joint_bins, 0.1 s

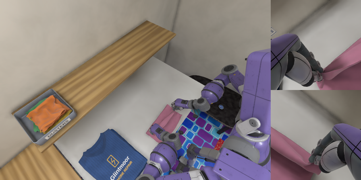R joints 81 56 -102 138 1 -73 92, 384 -117 858, 16 6 -99, 98 14 16, 0, tips 13 54 118, 22 50 124, 4 59 128, -13 49 121. L joints 92 52 -113 134 3 -73 99, 400 110 852, 15 -6 -99, -98 13 -16, 0, tips 14 -37 124, 21 -49 125, 6 -49 124, -13 -47 122. Torso joints 451. Base. Camera 304 435 1826, 36 -42 -83, -76 -65 0

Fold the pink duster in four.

123 128 125 127 119 129 131 0 128 128 128 128 128 128 128 128 128 128 128 128 124 128 125 128 121 127 130 0 128 128 128 128 128 128 128 128 128 128 128 128 128 128 128 128
